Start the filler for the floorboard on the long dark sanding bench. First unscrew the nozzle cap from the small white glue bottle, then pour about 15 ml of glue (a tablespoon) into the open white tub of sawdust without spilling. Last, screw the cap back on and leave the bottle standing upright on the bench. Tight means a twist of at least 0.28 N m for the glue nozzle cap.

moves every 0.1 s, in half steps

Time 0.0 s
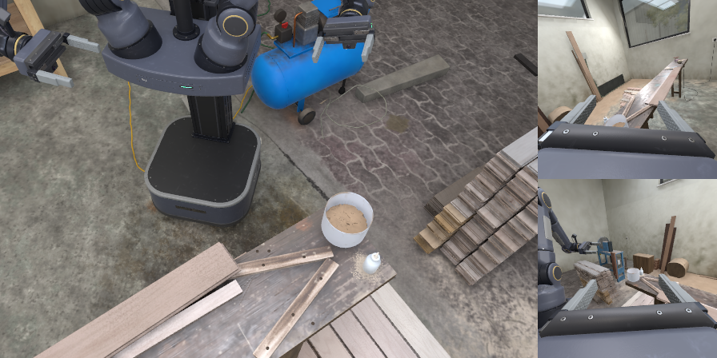C556 R404658429597507475475498403110e353603503 L546665446470507405410532531110e515599503

R500498503 L500498503500500500460
L508504489504496501460
L522512466510490504460
R499500501 L538522442516484507460
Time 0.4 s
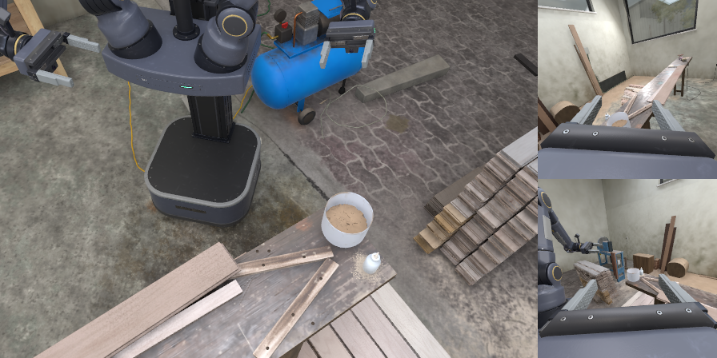C556 R404658429597507475475498403110e353603503 L549666443473510404409529529090e515599503

L547530429521480510460
L551536416526476511469
L553540412527474510500
L550544412527472510500
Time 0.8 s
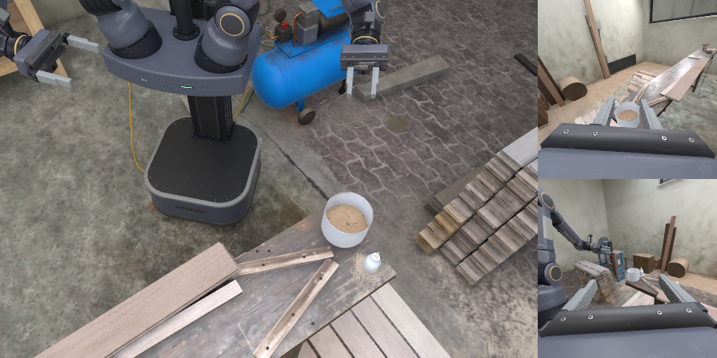C556 R404658429597507475475498403110e353603503 L561675422489528405403517516045e518601501

L546546410527472510500
L540546413527474510500
L536548412528474511500
L530548415527474510500
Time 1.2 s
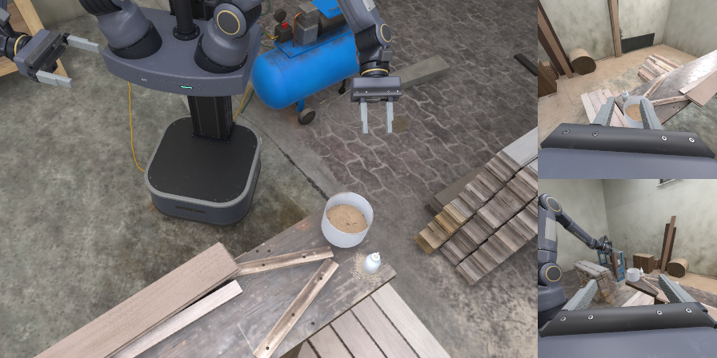C556 R404658429597507475475498403110e353603503 L569686403503546411400507500045e525605497

L526552416527472510500
L522554418527474510500
L516552421526474511500
L509550422524474510500
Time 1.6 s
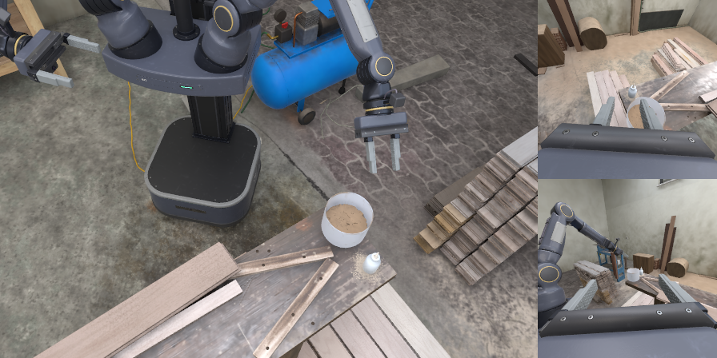C556 R404658429597507475475498403110e353603503 L573698385514563424402500482045e531612484

L503550425524476510500
L499552426524476510500
L494554427526474508500
L488554427526474508500
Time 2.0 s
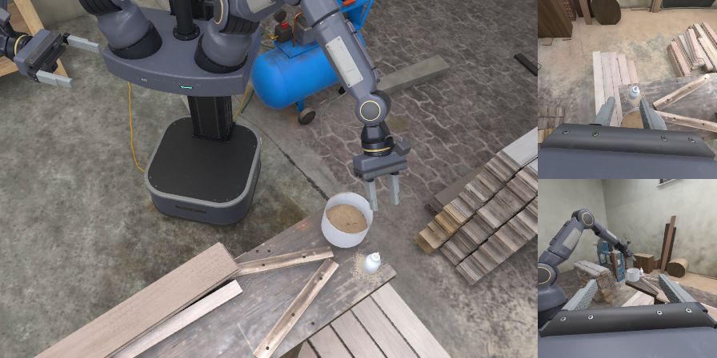C556 R404658429597507475475498403110e353603503 L573710368521577440407498464045e520621458

L482550432524478507500
L482544444521480507500
L483534458517484505500
L487522473510488504500
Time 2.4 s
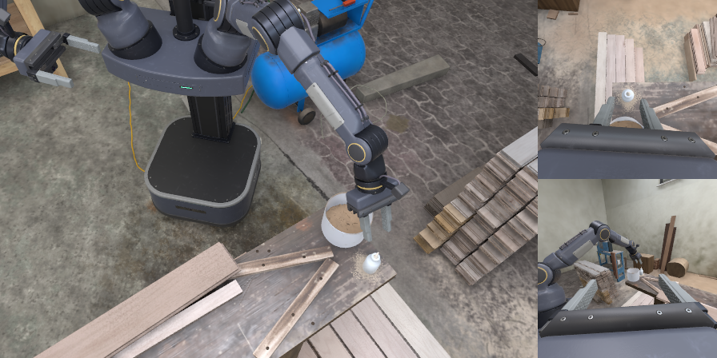C556 R404658429597507475475498403110e353603503 L569719357524586455412500452045e509637439

L493508490
L497500500
hold
hold
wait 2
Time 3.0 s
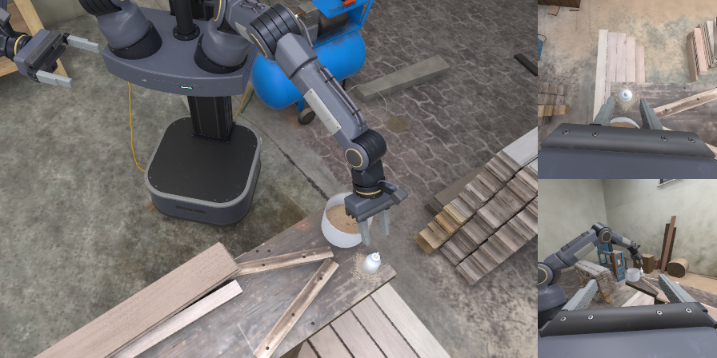C556 R404658429597507475475498403110e353603503 L569720356524587456413500451045e508639437

hold
L499496504
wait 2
L500498503
L500500503
L503518497
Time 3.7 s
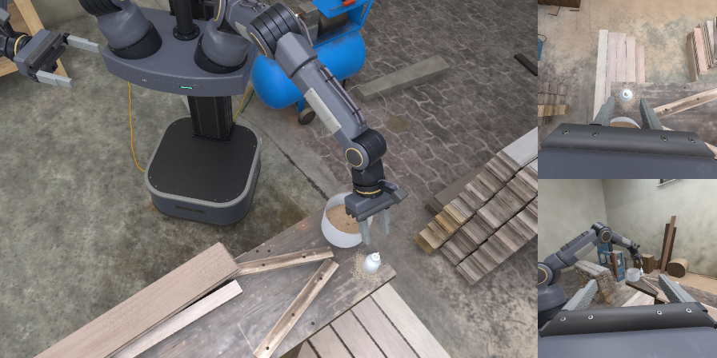C556 R404658429597507475475498403110e353603503 L569720356524587456413500451045e508639438

L507542490
L508554486
L508552486
L507540490
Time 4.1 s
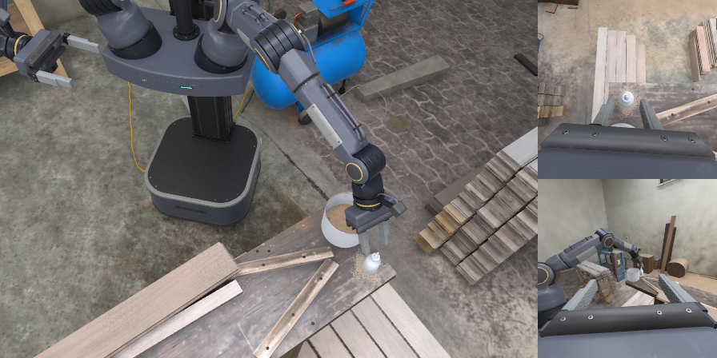C556 R404658429597507475475498403110e353603503 L571730353524587456413500451045e510648434

L506530494
L503522494
L503522494
L501512496
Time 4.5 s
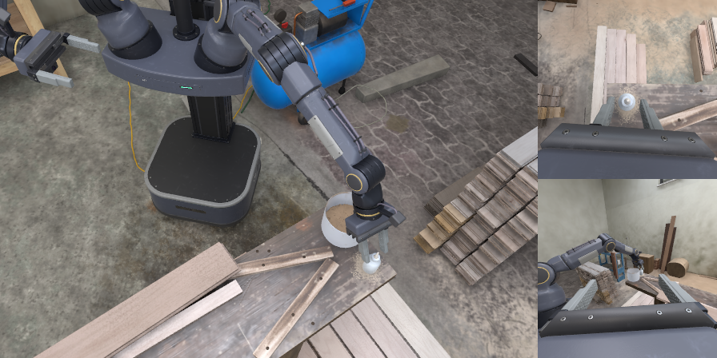C556 R404658429597507475475498403110e353603503 L572736351524587456413500451045e512654433

hold
hold
L500496503500500500495
hold
hold
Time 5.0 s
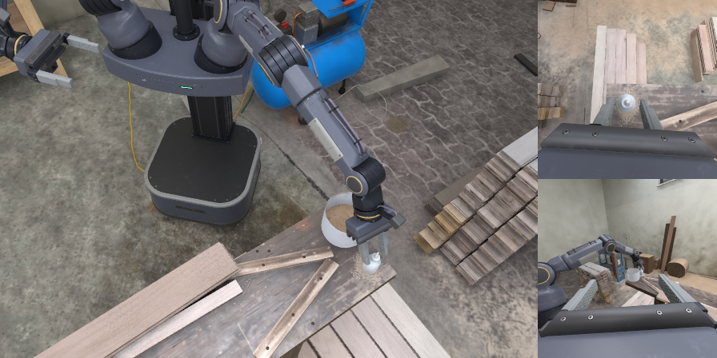C556 R404658429597507475475498403110e353603503 L572737351524587456413500451045e512655433

hold
hold
L499498501500500500495
hold
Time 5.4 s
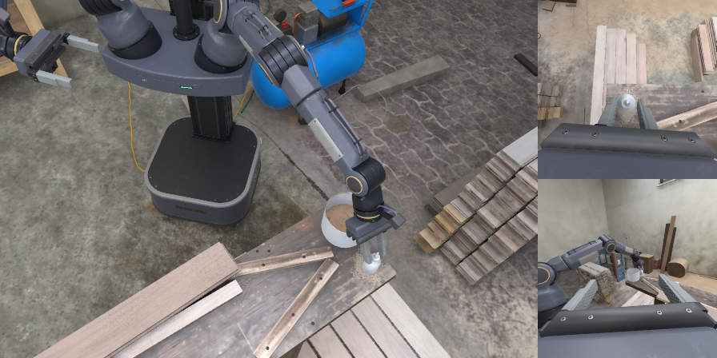C556 R404658429597507475475498403110e353603503 L572737351524587457413500451035e512655433

L497498503500500500495
hold
L499496501499500499495
hold
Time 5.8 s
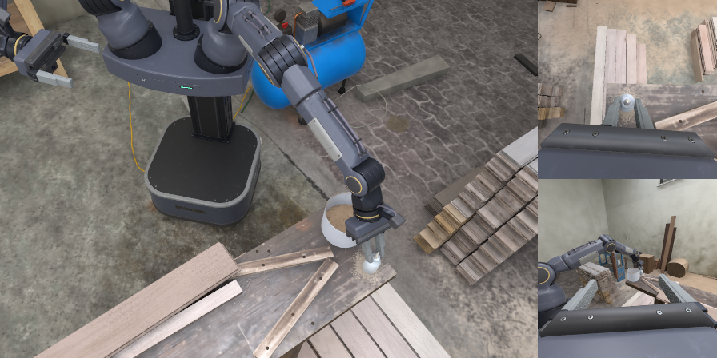C556 R404658429597507475475498403110e353603503 L572737351525587456413500451025e512655433

L500496503500500500495
hold
L499498501500500500495
L499498501
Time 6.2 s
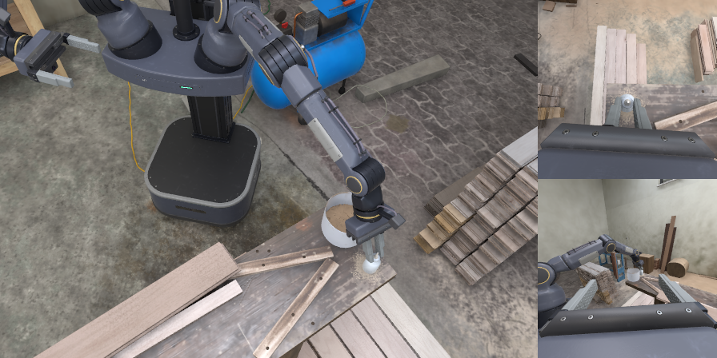C556 R404658429597507475475498403110e353603503 L572737351525587456413500451020e512655433

L499498501500500500495
hold
hold
L496478507
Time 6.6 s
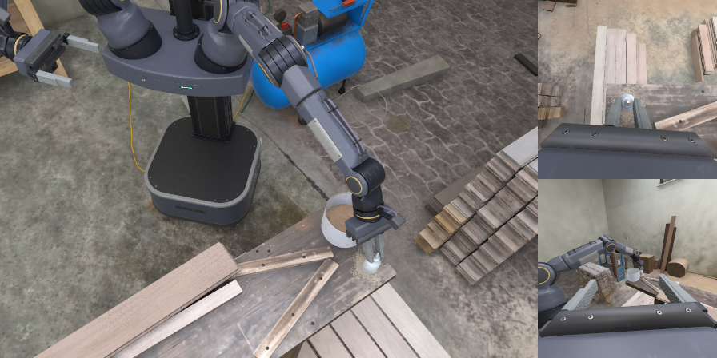C556 R404658429597507475475498403110e353603503 L572737351524587457413500451020e512655433

L492458511
L479444513
L461446515
L432458509500502500500
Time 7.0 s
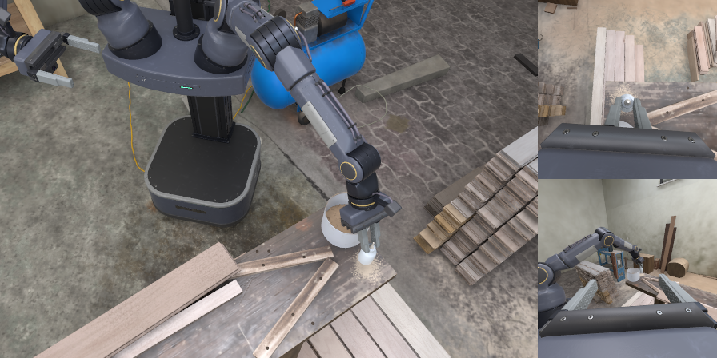C556 R404658429597507475475498403110e353603503 L566726353524587456413500451020e508645435

L411480505
L398492507500502500500e422464499
L398494515e409470501
L404494532500504500500e412466509
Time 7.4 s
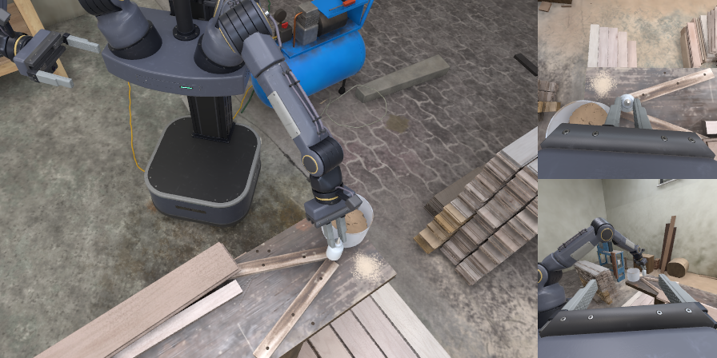C556 R404658429597507475475498403110e353603503 L544725356524587456412500452020e492636436

L411494548e424458521
L421496560500502500500
L429502564500502500500
L445518553e466478520
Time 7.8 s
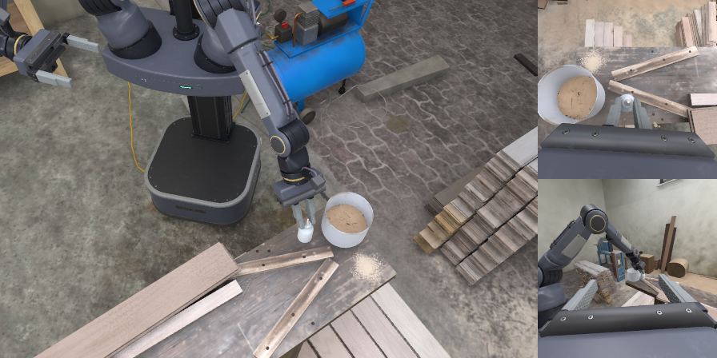C556 R404658429597507475475498403110e353603503 L528725368523586455411499454020e479625442

L464532534503502500500
L482538519
L496532507
L500526503
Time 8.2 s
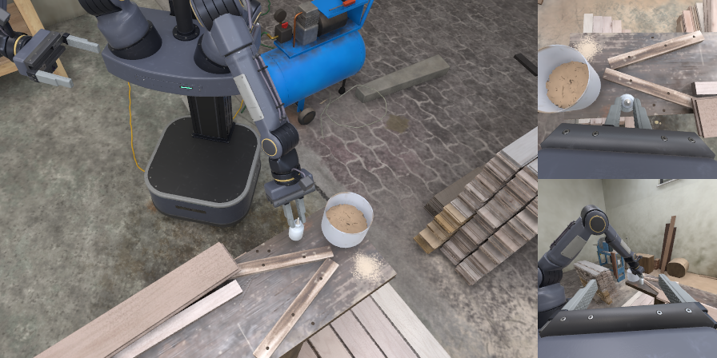C556 R404658429597507475475498403110e353603503 L525733371523587456411500455020e477626442

L501522501
L499520501
L500516503
L499508501
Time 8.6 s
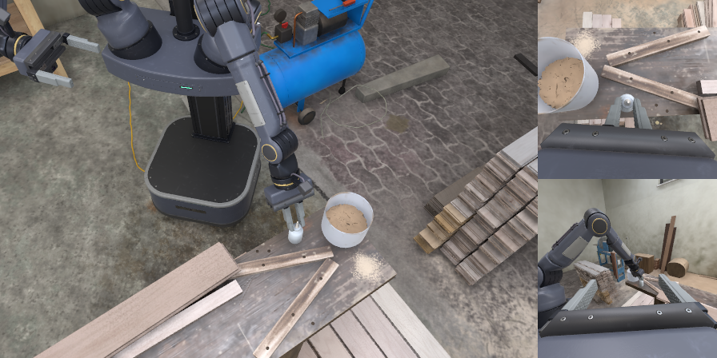C556 R404658429597507475475498403110e353603503 L524737371523587456411500455020e479628440

hold
hold
L501498501499500499532
hold
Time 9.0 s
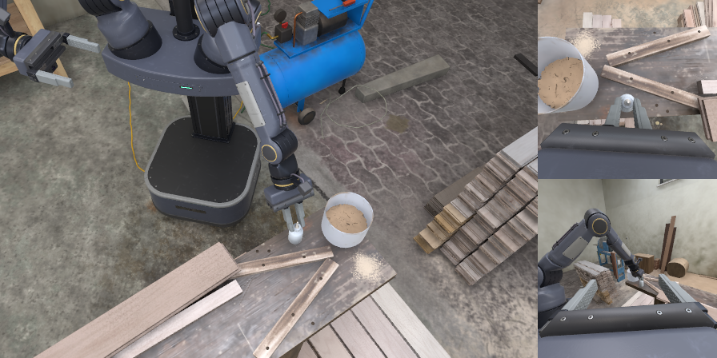C556 R404658429597507475475498403110e353603503 L524737371523587456411500455020e480628440

hold
hold
hold
hold
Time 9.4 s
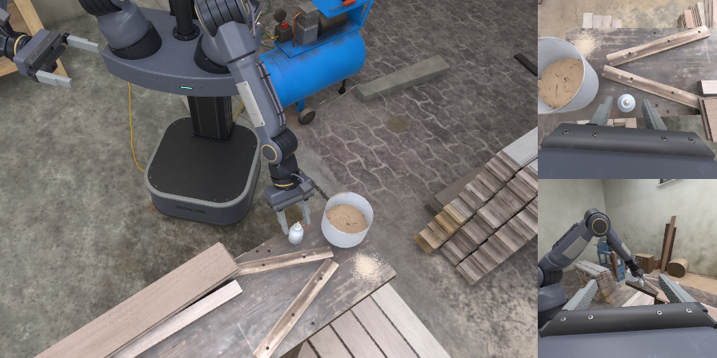C556 R404658429597507475475498403110e353603503 L524737371523587455411500455052e480628440

L500498503499500501500
L500500500493500499500
L500504500489500494500
L501508501484500490500
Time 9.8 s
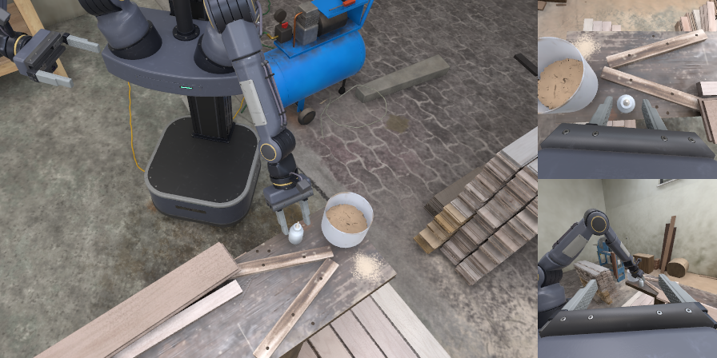C556 R404658429597507475475498403110e353603503 L524738371525583450411500455052e484627441

L503508500480500489500
L504506499474500486500
L504504496470500485500
L500506494469502486500
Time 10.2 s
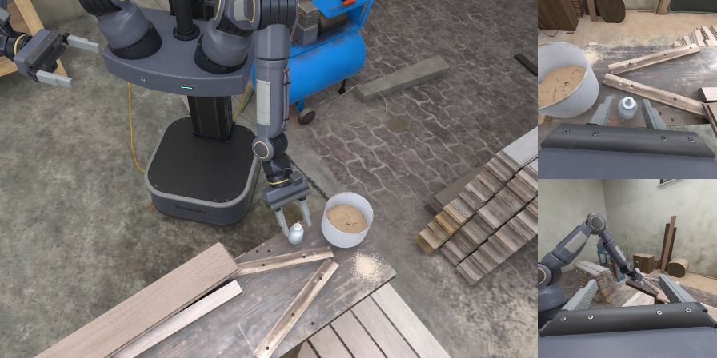C556 R404658429597507475475498403110e353603503 L526740370533571438411501454052e505629444

L497510494469502486500
L500514497469500486500e541554481
L500516497469500486500e542564480
L501514499473500488500e537564483
